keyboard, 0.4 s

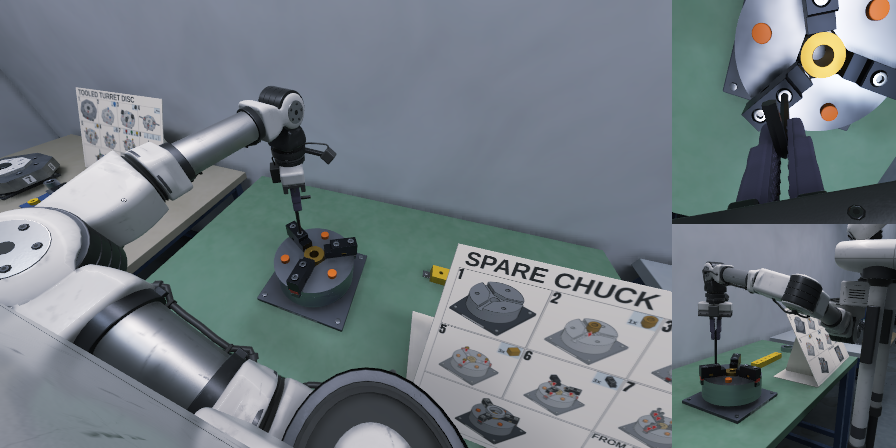R -98 356 440, 0 100 0, 21 0 -98, 8. Base. Camera 613, 0 70 72, 100 0 0

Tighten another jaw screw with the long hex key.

> a1 f1 s2 e35 x8
